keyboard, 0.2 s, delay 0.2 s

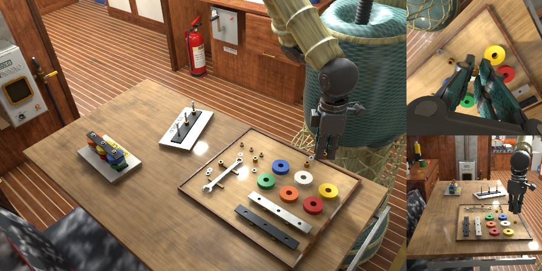R 271 678 703, 0 100 -1, -15 -1 -99, 11. Camera 1653, -6 64 76, 100 9 0

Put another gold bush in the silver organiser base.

> a50 w27 x3
